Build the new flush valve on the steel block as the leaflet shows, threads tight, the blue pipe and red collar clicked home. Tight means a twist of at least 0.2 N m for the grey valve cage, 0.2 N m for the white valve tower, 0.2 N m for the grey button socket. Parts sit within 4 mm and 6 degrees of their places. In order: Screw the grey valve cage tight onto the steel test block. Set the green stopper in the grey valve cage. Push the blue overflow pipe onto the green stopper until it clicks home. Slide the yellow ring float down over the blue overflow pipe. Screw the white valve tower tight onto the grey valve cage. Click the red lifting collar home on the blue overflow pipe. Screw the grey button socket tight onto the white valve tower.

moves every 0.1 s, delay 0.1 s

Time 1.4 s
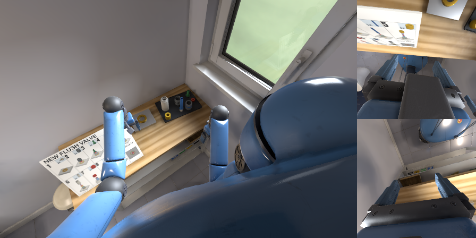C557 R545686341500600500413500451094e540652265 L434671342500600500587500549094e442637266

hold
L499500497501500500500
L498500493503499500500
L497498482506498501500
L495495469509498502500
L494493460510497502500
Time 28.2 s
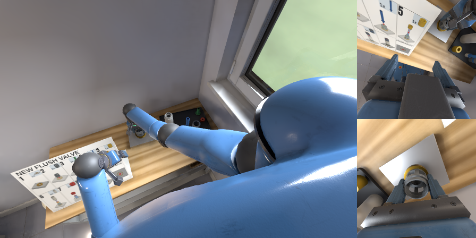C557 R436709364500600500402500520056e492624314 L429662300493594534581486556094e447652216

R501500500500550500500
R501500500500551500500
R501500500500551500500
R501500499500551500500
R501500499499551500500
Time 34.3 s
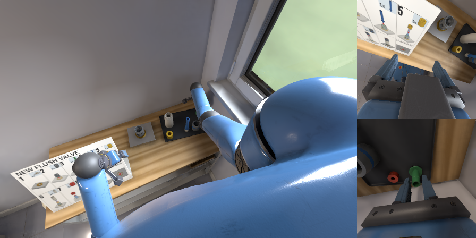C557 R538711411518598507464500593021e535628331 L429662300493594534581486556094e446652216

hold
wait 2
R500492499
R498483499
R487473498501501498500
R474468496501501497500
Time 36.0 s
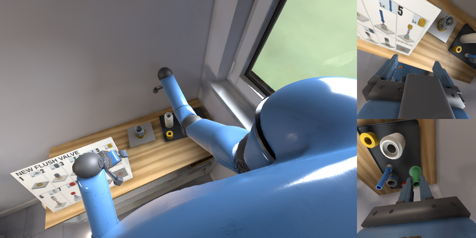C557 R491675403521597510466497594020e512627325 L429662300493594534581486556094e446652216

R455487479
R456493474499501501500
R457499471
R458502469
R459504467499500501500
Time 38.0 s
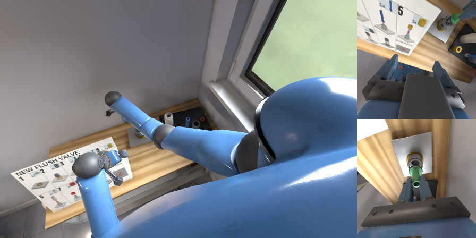C557 R436682365519598507468500595020e488622311 L429662300493594534581486556094e447652216

R501517500
R500515500
R499510500
R500505500
R501504500
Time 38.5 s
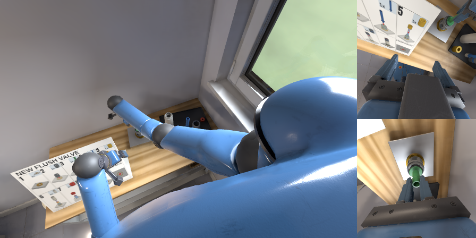C557 R436689365519598507468500595020e487621312 L429662300493594534581486556094e446652216

hold
L500500501
hold
R502504500
R502512500
R502520500
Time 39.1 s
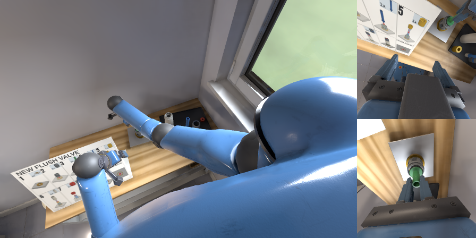C557 R435690365518598507468499595021e487621312 L429662300493594534581486556094e446652217

R503523501
R503521501
R502514501
R502506500500500500510
R502503500500500500509
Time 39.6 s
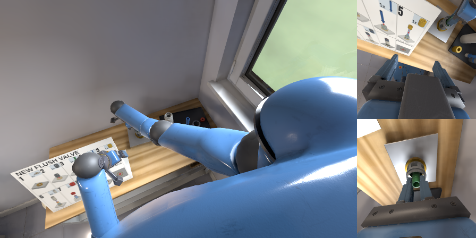C557 R436699365519598506468500595020e485618313 L429662300493594534581486556094e447652216

hold
hold
hold
hold
hold
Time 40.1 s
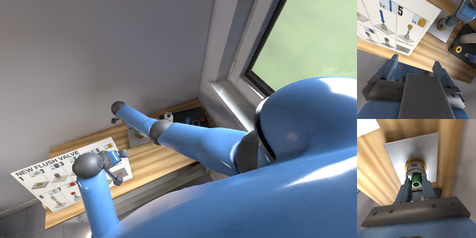C557 R436700365519598506468500595029e485618314 L429662300493594534581486556094e446652216

hold
R500497500 L500497500
R500491500e500491500 L500491500e500491500
R500483500e500482500 L500483500e500482499
R500477500e500479499 L500478499e500478500
R501477499e501481499 L501477499e500479501
R501480499e500480500 L501480500e500480499
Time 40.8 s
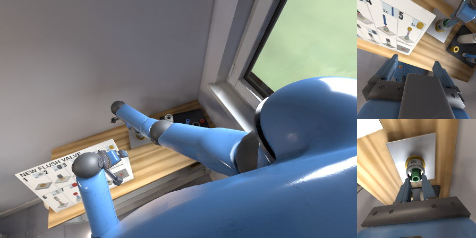C557 R436699365519598506468500595029e485618313 L428661300493594534581486556094e446651217

R500488499e499482501 L500488500e501484497
R500496500
hold
hold
hold
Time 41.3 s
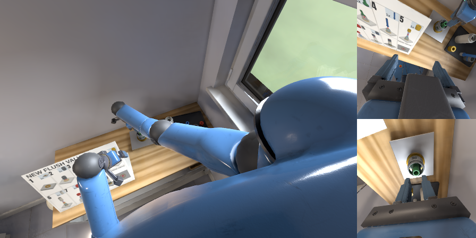C557 R436700365519598506468500595029e485618313 L429662300493594534581486556094e446652216

hold
R507499502500501500513
R516499505
R529498507499501501500
R540496509498502502500
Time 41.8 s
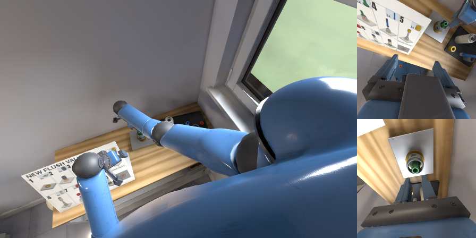C557 R441700366519598506469500595029e492625312 L429662300493594534581486556094e447652216

R547496509498502503500
R550495509499502503500
R550493507499502503500
R549492506499502503500
R549493506499501503500
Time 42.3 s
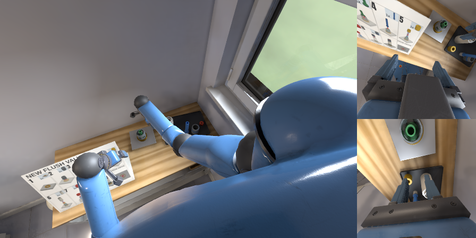C557 R467696371512599503472501596042e512639306 L428662300493594534581486556094e446652216

R549493505499501502500
R549492504499502502500
R549491504499502503500
R550491504499502503500
R549492504499502503500
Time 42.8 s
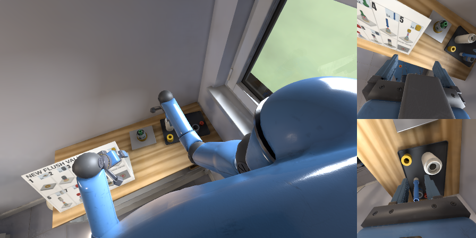C557 R494692373506600501475501597042e526645301 L428662300493594534581486556094e446652216

R547495503500502503500
R542498502500502503500
R527505501500501503500
R511512500
R502511500
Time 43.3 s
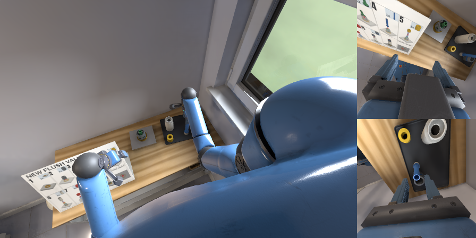C557 R515692374500600500478500598042e533648297 L428662300493594534581486556094e446652216

R500506500500501500500
hold
hold
hold
R500507500
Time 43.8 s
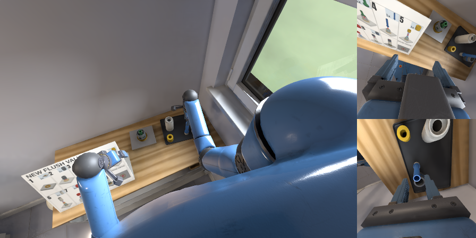C557 R515695374500600500479500598042e534648297 L428662300493594534581486556094e446652216

R500516501500499499500
R500527501
R500535500500500500500
R500539499
R501536500
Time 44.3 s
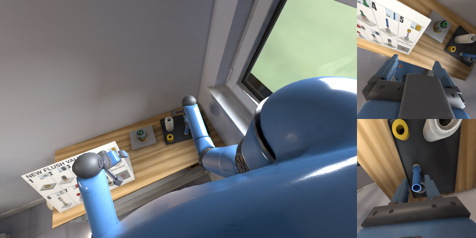C557 R515710374501600500478500598042e534648297 L429662300493594534581486556094e446652216

R501527500
R500517500
R499509500
R500504500
hold
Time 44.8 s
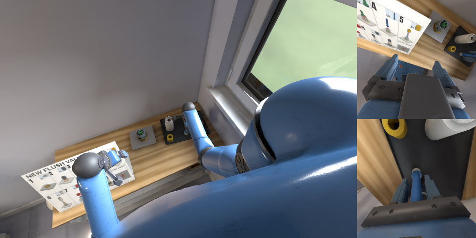C557 R515719374500600500478500598042e533647298 L428662300493594534581486556094e446652216

R500500500
R500500500500500500474
hold
hold
hold
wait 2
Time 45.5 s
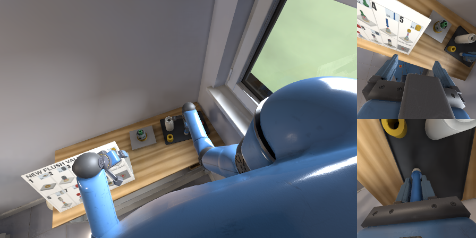C557 R515720374501600500478500598021e534647298 L428662300493594534581486556094e446652216

hold
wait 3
R500492500
R499482500
R494470498499502501500
R486463495498505501500
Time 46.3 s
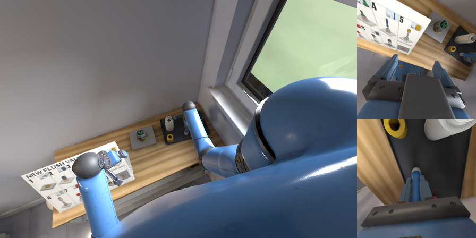C557 R515714374500600500479500598020e533648297 L428662300493594534581486556094e446652216

R472467492498507500500
R459476489499508500500
R453482487499508500500
R451484487499507500500
R451485490499507500500
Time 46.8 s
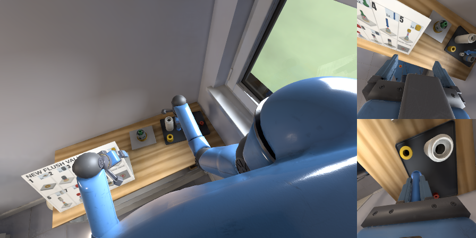C557 R496700369500600498492502600020e527647298 L428662300493594534581486556094e446652216

R451486492499508500500
R451485495500508500500
R451485497500507500500
R450485498500507501500
R450485498501508501500
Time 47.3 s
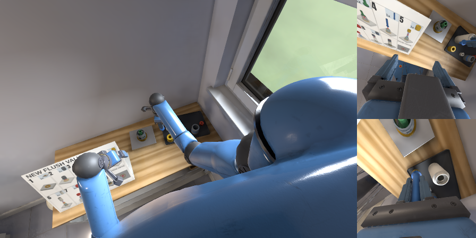C557 R468691366500600497506503600020e513641304 L428662300493594534581486556094e446652216

R450485497501508500500
R451486497501508500500
R452489497501509500500
R457493497501509501500
R473502498501507501500
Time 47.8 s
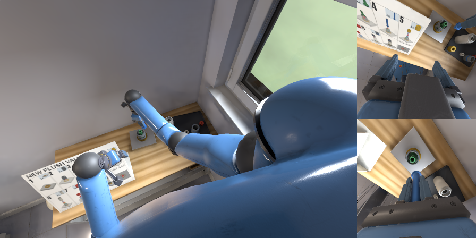C557 R441685365500600499523501597020e497630310 L429662300493594534581486556094e446652216

R490510499501504500500
R498510500
R500505500
hold
hold
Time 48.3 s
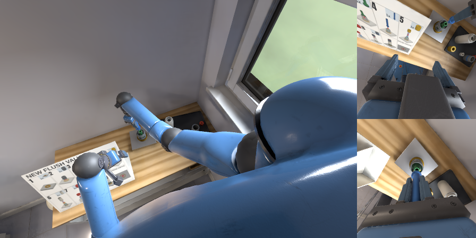C557 R436688364500600500528500596020e495628310 L428662300493594534581486556094e446652216

R500500500
hold
R501501500
R501505501
R502510501
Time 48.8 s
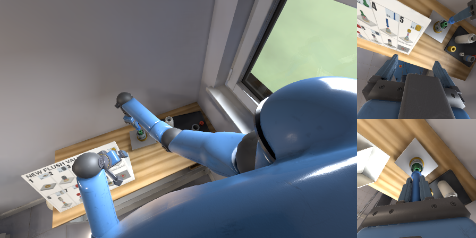C557 R436689364500600500528500596020e495628311 L429662300493594534581486556094e447652216

R501516500
R500520500
R500516500
R500510500
R500505500
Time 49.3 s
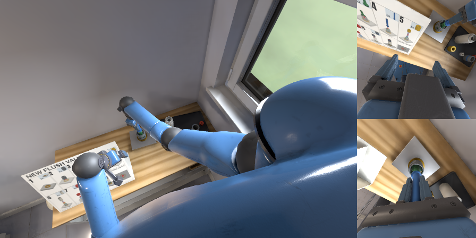C557 R436697365500600500528500596020e495628311 L429662300493594534581486556094e446652216

R500503500
hold
hold
hold
R500507500
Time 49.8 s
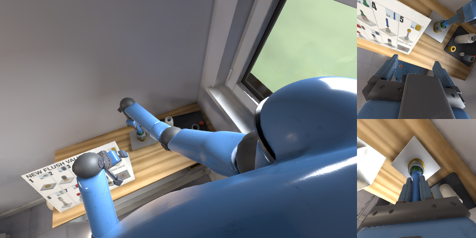C557 R436698365500600500528500596020e494628312 L428662300493594534581486556094e446652216

R501513499
R501519499
R501524499
R501524500
R502525500
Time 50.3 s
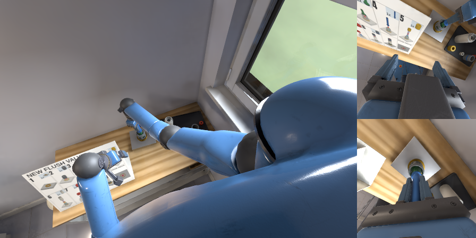C556 R435699367500600501528500596021e492626315 L428661301492594534581486556094e445652218

R502526500
hold
R497504505 L497502505
hold
hold
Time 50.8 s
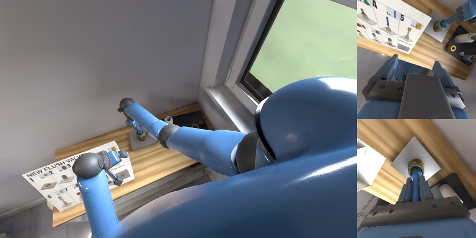C557 R435699366500600500528500596021e492625314 L428662300493594534581486556094e446652217

hold
L500500500
R500504501
R500503501
R500502501
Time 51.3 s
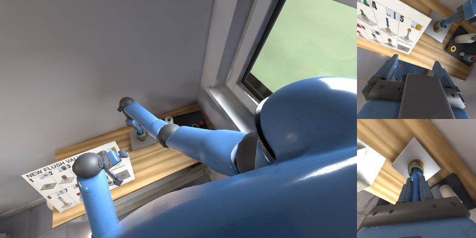C557 R435699366500600499528500596020e493626314 L428662300493594534581486556094e446652217

R500501501
R500500500
R500499500
R501496500
R501491499
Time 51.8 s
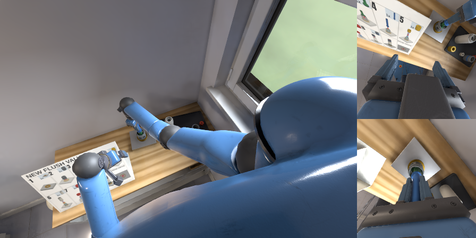C557 R436699365500600500528500596020e494627312 L428662300493594534581486556094e446652216

R502489498501500500500
R502490498
R502493499
R501495499
R501497499
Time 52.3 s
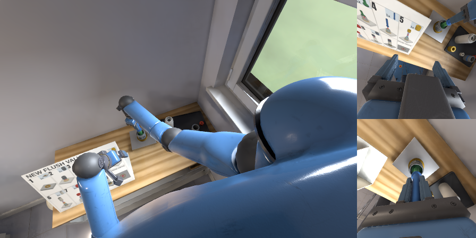C557 R436694365500600500528500596020e495629311 L428662300493594534581486556094e446652216

hold
hold
hold
hold
R501504500
R501509500
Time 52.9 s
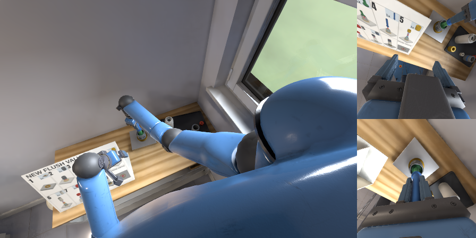C557 R436694364499600501528500596020e495629310 L428662300493594534581486556094e447652216

R501511500
R501511500
R501507499
R501504499500500499514
hold
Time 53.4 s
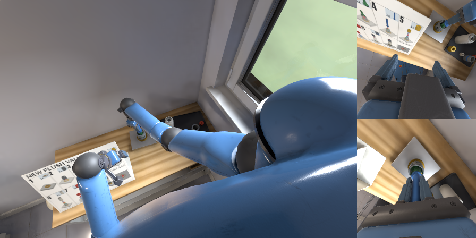C557 R436699364500600501528500596020e495628311 L429662300493594534581486556094e447652216

hold
R501501500
hold
R500501500500500500500
hold
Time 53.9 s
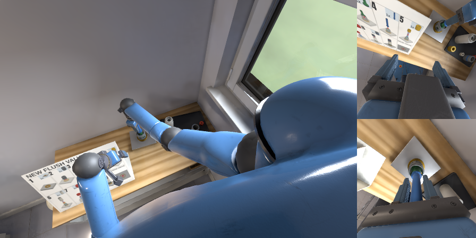C557 R436699365500600501528499596034e495628311 L428662300493594534581486556094e446652216

hold
R500493500
R500483500
R499468500
R500457499500500500528
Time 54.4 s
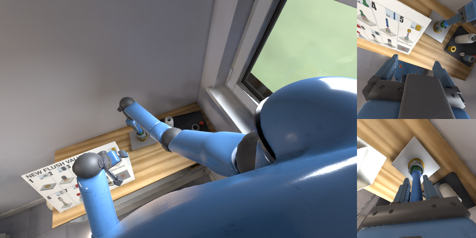C557 R436694364500600501528499596034e495629310 L428662300493594534581486556094e447652216

R501450499500501500500
R505452498500502500500
R520472496499504499500
R535497494499506499500
R541518494499507499500
